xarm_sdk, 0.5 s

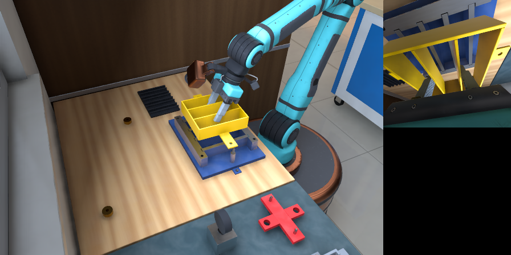R 440 -58 126, 38 -16 -91, 39 92 0, 56. Camera 1054 467 765, -53 -54 -66, -71 70 0
arm.set_servo_cartesian([439.7, -57.5, 126.0, 179.9, 24.5, 156.8])
arm.set_gripper_position(432)

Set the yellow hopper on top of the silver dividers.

arm.set_servo_cartesian([433.2, -53.7, 113.9, 179.7, 24.1, 159.1])
arm.set_gripper_position(354)
